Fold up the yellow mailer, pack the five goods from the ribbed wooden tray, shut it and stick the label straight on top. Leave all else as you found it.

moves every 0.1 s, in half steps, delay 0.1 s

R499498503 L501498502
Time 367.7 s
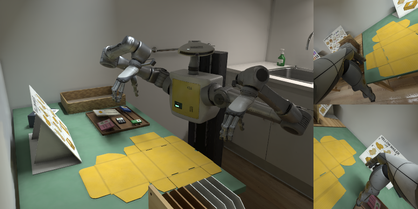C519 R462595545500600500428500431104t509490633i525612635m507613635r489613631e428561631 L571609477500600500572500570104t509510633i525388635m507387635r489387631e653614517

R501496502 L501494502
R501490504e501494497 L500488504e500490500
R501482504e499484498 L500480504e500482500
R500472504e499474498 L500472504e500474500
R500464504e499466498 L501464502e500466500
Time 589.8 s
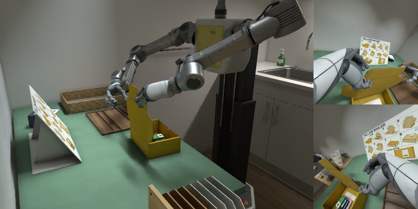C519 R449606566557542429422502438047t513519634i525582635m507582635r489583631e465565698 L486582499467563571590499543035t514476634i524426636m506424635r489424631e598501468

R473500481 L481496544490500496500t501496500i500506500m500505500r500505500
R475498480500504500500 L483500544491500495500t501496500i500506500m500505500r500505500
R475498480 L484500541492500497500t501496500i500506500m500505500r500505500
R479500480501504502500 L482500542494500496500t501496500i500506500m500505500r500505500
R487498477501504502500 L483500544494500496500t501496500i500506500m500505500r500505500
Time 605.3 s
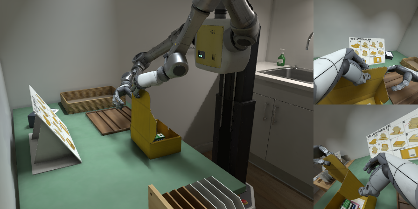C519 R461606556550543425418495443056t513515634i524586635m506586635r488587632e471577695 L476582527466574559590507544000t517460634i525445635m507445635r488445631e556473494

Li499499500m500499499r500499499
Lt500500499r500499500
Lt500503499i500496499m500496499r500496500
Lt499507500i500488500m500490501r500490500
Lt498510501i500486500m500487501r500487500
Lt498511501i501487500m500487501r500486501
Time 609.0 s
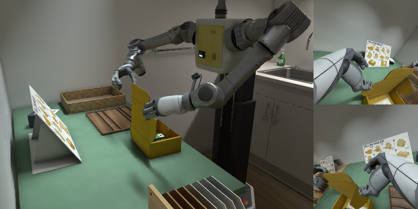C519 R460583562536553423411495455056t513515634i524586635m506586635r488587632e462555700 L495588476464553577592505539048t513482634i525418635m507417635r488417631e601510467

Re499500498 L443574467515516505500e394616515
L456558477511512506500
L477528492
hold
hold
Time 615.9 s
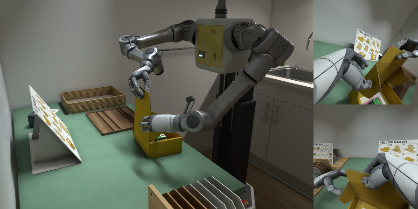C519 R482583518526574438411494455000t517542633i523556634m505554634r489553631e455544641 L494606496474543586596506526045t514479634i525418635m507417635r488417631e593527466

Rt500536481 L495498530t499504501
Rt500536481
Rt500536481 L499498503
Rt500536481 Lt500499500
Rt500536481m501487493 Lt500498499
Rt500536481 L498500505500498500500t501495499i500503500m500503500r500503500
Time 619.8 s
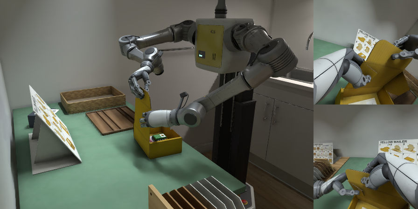C519 R482583518527574438411495455000t517543633i524556634m508554634r489552630e455544641 L487607507462542582592506539004t516464632i525444634m506443635r489440630e598535466

Rt498535481 Lt495485495i497514494
Rt498535481 L501498502t495484494i498515493r500502500
Rt498535481 Lt495483494
Rt498535481 L501498504t495481493m499510494r500502499
Rt498535481 Lt495480492r500502499
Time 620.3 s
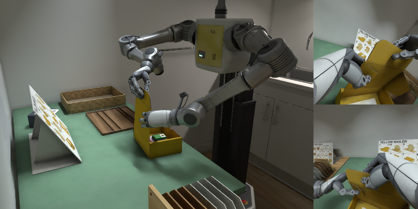C519 R482583518526574438411495455000t517543633i524556634m508554634r489552630e455544641 L487607507462542582592505539003t516465632i529446634m507444635r489442630e598535466

Rt497535482 Lt495480493
Rt497535482 Lt497490497i496506497m499505498r500501500
Rt497535482 Lt500501500i499500500m499500500r500499500
Rt497535482 Li500499500m500499500
Rt497535482m497487493 Lt500501500i501500500r500499500
Rt497535482 Li501500499m500500499r500498500
Rt497535481i497482491 Lt500501500i500500499m500499499r500498500
Rt497535481 Lt499505500i500495499m500495499r500494500
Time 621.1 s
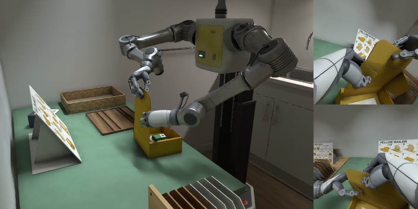C519 R482583518526574438411495455000t517542633i524556634m509554635r489552631e455544641 L487607507462542582592505539009t516467633i530443635m507442635r489440630e598535466

Rt497535481 Lt498510501i499488500m500488500r500489501
Rt497535481i496484492m496487492 Lt498514501i496480500m500483500r500488501
Rt497535481 Lt497516501i498483501m499485501r500487501
Rt498535481 Lt497516500i497488501m499488501r500487500
Rt498535481 Lt498515499i498491501m500490501r500488500
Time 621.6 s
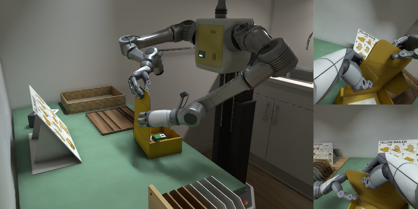C519 R482583518526574438411494456000t517543633i526556634m508554635r489553631e455544641 L487607507462542582592505539044t513483634i527423635m507424635r489425631e598535466

Rt498535482 Lt498511498m500493500r500492500
Rt498535482
Rt498535482 Lt500501500
Rt498535482m497486492 L501500504t500498501
Rt498535482 L503500503t501496501
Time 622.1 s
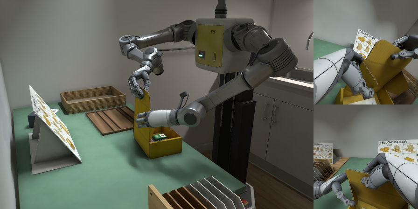C519 R482583518526574438411494456000t517543633i526556634m508554635r489553631e455544641 L487607507462542582592505539070t511500632i525414636m506413635r489413631e598535466

Rt498535482 L503498501t501494501
Rt498535482 Lt501494500
Rt498535482 L503498501t501494500
Rt498535482 L506498498500502500500t501494500
Rt498535482r500495497 L507498497500506500500
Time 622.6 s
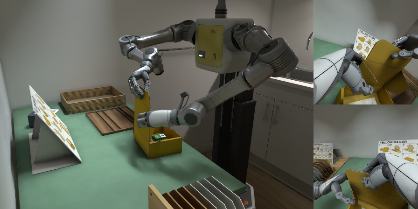C519 R482583518526574438411494456000t517542633i526556634m509554635r489553631e455544641 L488607507462542582592505539064t511493633i525414636m506413635r489413631e598535466

Rt498535481 L509496496500506500500
Rt498535481m497486491 L511498496500506500500t500497501
Rt498535481 L512498493500506500500
Rt498535482 L513498488
Rt498535482m500486492 L510498483500504500500t500499500
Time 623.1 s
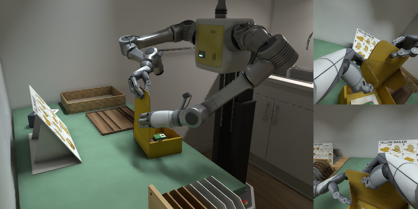C519 R482583518526574438411494456000t517543633i526556634m505554634r489553630e455544641 L491606505467542584594505534059t512489634i525414636m506413635r489413631e597532466

Rt498535482m501487492 L510496481498508501500t500501500
Rt498535482 L507496480498510501500
Rt498535482m499486492 L505498476499510498500t500502500
Rt498534482 L506498467
Rt498535482 L507498458500504500500t500500499
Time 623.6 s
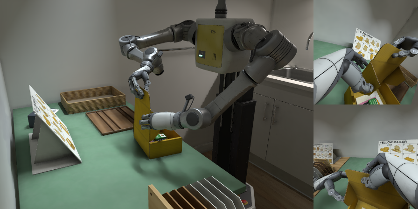C519 R482583518526574438411494456000t517543633i526556634m505554634r489553630e455544641 L493606499473543586596505527060t512490634i525414636m506413635r489413631e595528466

Rt498535482 L509498453t500498500
Rt498535482 L508496451
Rt497535482r500496498 L505498465t500497500
Rt497534482 L503500486
Rt497534482 Lt500497500
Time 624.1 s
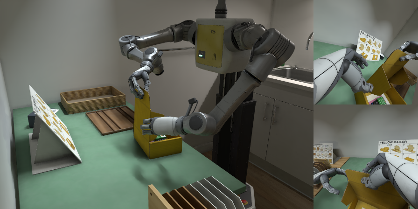C519 R482583518526574438411494456000t517543633i526556634m504554634r489553630e455544641 L496606487475543587596505526058t512488634i525414636m506413635r489413631e594528466

Rt497534482
Rt497534482
Rt497534482
Rt497534482
Rt497534482i495483492 L498500501
Rt497534482
Rt497535482i494485493
Rt497537481i492490495
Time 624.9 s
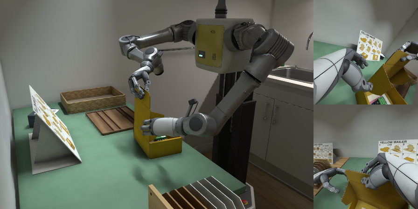C519 R482583518526574438411494456000t517541633i530554634m504553634r489553630e455544641 L495606487474543587596505526055t513485634i525414636m506413635r489413631e593528466

Rt497536481i494487494
Rt497535482i496482491
Rt497534482m501486491
Rt497534482 L499498507t500498500i500502500m500502500r500502500
Rt496534482i497480490 L497498525t500499500i500501500m500501500r500504500
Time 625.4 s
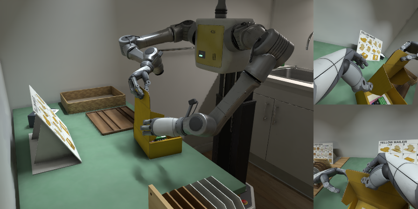C519 R482583518526574438411494455000t517543633i524556635m505554634r489553630e455544641 L495606487474543586596505526055t513485634i525414636m506413635r489413631e593528466

R501514504t496534482m500486492 L495500541t501487498i499507499m500504499
Rt496534482 L493500548501502502500t500499500i500502500m500502500r500501500e490500502
Rt496534482 L492498549t500496500i500503500m500502500r500501500e490502502
R499516503t496534482 L489500548t499503500i500499500
Rt496534482 L489500541
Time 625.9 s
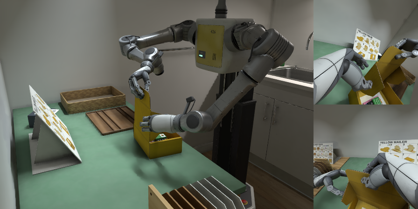C519 R482583518526574438411494455000t517543633i523556635m506554634r489553630e455544641 L494606496475543587597506525046t514480634i525418635m506417635r489417631e593528466

Rt505537480i497479489m500489494 L493498525
Rt505537480 L497498510t500502500
Rt505537480 Lt500501501
Rt505536480m497488494 Lt500501501
Rt505536480 L499500503i500502500m500502500r500502500
Rt505536480m496487493 L499500509498496501500i500505500m500505500r500505500
